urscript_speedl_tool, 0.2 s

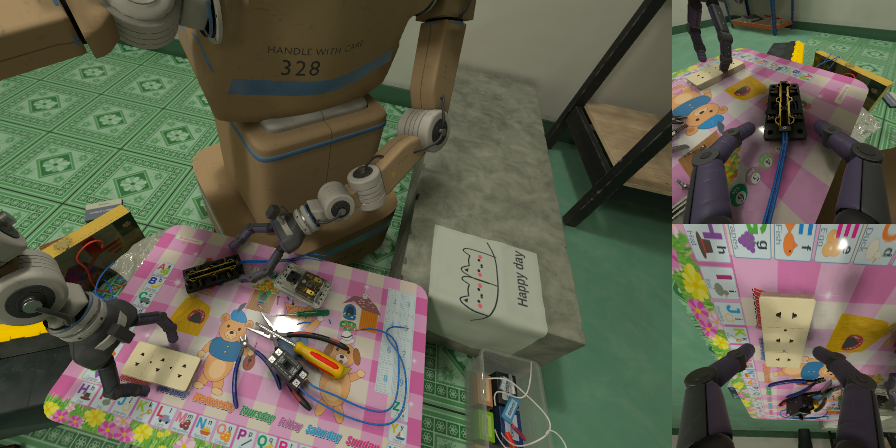R -233 586 157, 34 94 -7, 22 0 98, 68, tips 0 -43 146, 0 42 147. L -137 598 366, -81 45 -38, -42 0 91, 68, tips 0 43 146, 0 -42 147. Camera 890, 8 78 62, 99 -11 0

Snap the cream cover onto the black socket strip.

speedl(in_tool([0.024, 0.003, 0.062, 0.00, 0.00, 0.00]), a=5) # right
rq_move(122) # right
set_thumb([0.000, -0.005, 0.000]) # right
set_index([0.000, 0.010, 0.000]) # right
speedl(in_tool([-0.032, -0.002, 0.034, 0.00, 0.00, 0.00]), a=5) # left
rq_move(121) # left
set_thumb([0.000, 0.007, 0.002]) # left
set_index([0.000, -0.010, 0.002]) # left
